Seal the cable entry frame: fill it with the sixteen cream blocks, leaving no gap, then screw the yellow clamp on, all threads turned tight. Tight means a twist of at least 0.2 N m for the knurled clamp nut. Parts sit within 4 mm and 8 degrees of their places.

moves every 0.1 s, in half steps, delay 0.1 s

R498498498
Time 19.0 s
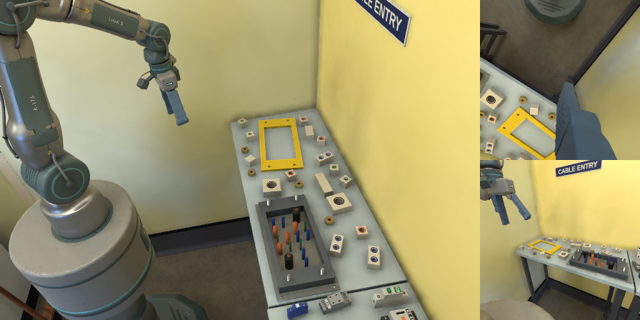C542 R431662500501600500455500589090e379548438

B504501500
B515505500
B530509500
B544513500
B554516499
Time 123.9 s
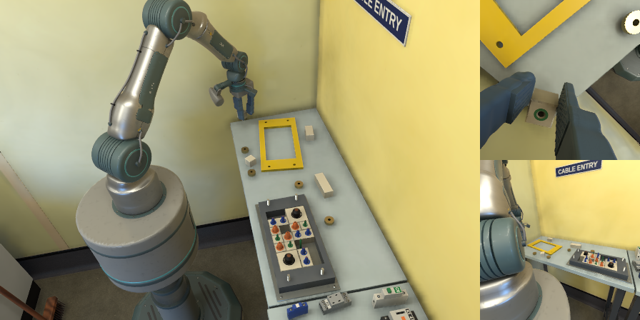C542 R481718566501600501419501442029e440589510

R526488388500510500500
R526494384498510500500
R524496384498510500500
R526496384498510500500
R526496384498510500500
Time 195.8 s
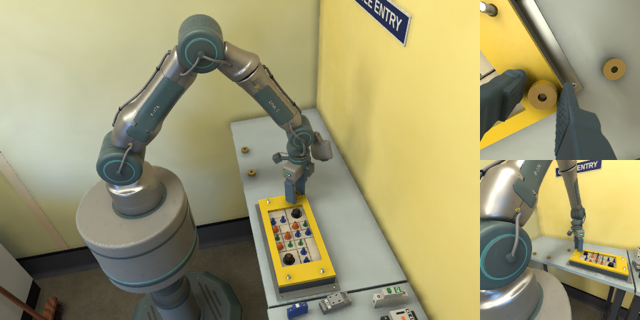C542 R526728466501600500544500590039e467589460

R478496503500374500500
R478498501500376500500
R479498495500376500500
R481498492500374500500
R484496488500374500500
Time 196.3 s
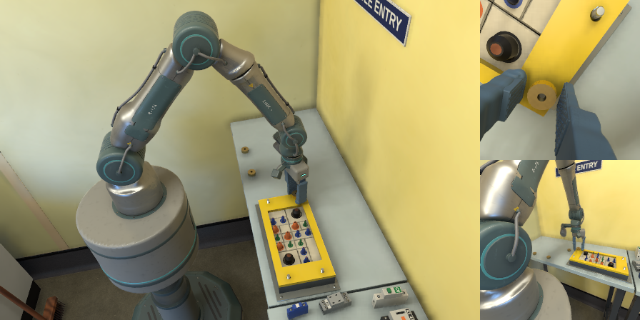C542 R521728465501600500438501579039e465587460

R486498486500374500500
R490498483500376500500
R494498483500376500500
R497496480498374500500
R502496482498374500500
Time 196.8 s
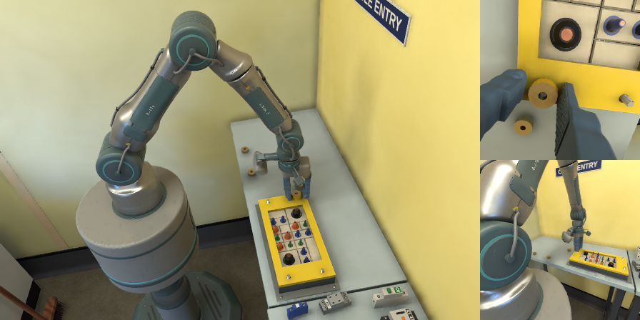C542 R519728461501600500402501480039e464586457

R506498483500374500500
R510498487500374500500
R511498493500402500500
R506498503498448500500
R503498508498486498462
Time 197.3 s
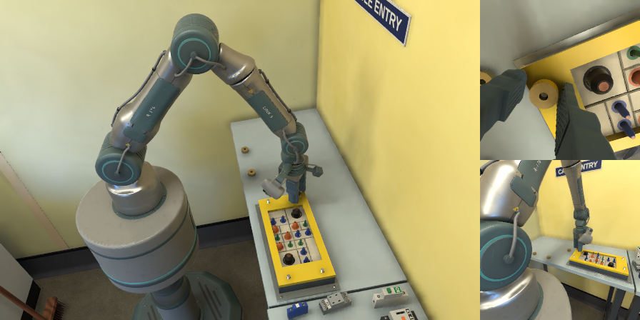C542 R522728458500600500454500411039e466587456

hold
hold
hold
R498496500500500500500
hold
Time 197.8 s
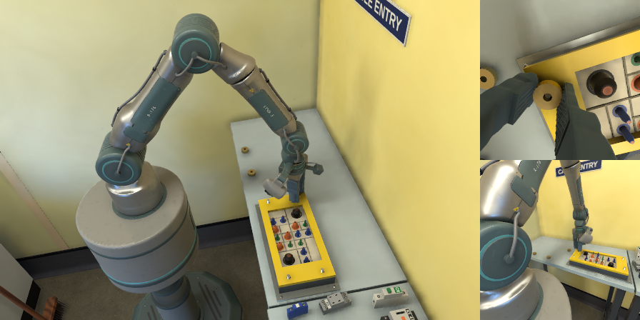C542 R522728459501600500455500411026e466587456

R496498502502516500500
R494498503502542500500
R491498507502572500500
R491498509502598500500
R491498511500614500500
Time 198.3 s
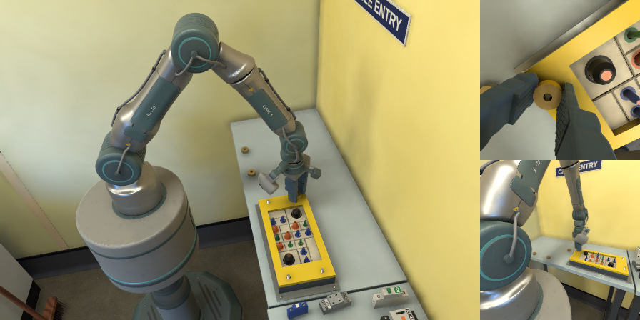C542 R521728460501600500420500440026e465587457

R494498513500620500500
R496498513502620500500
R498498514500620500500
R500498512500620500500
R503498512500620498500
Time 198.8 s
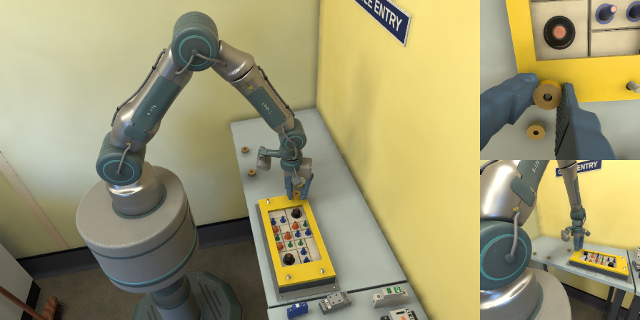C542 R521728463500600500409500541026e465587459

R505498509500618498500
R507498507500620500500
R507498505500620500500
R508498503500620498500
R508498501500620500500
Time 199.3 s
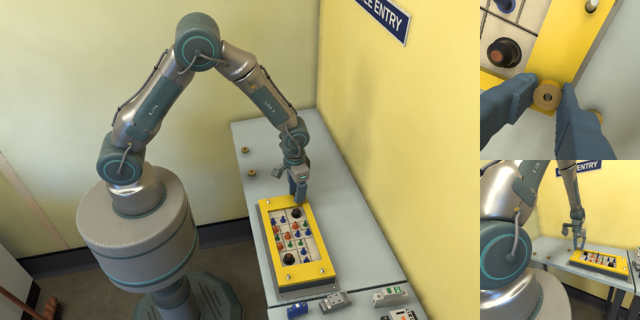C542 R524728465500600500492500600026e466588460

R508498499500620500500
R507498495500620500500
R505496493500620500500
R503496494500610500500
R501496494500594500500
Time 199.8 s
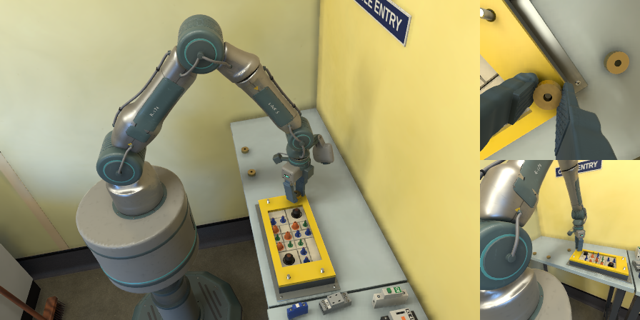C542 R527728463501600500582499557026e468589459

R499496496500570500500
R498496498500548500500
R498496500500528500500
hold
R496496502
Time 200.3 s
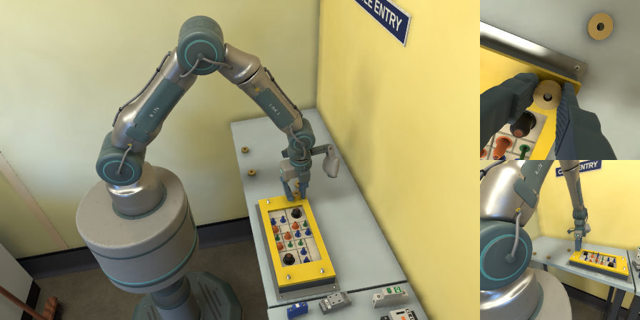C542 R527728462501600500598499521026e468589458

hold
hold
R496496501500528500500
R496496497500558500500
R495496493500588500500
R493496491500606500500
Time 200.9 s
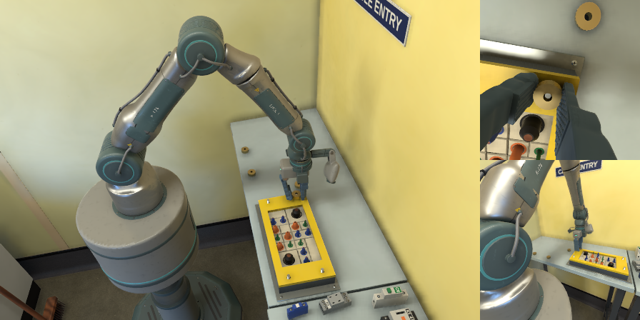C542 R527728461501600500599499486026e468589457

R491496491500618502500
R489496491500618502500
R489496495500602500500
R490496497500582500500
R492496499500558500500
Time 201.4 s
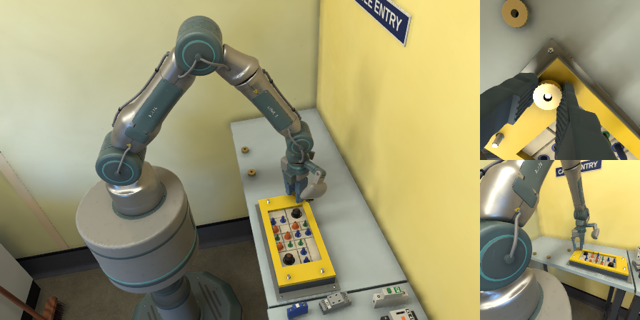C542 R525728458501600500548499412026e467588456

R494496501500538500500
R496496501500520500500
hold
R498496502
hold
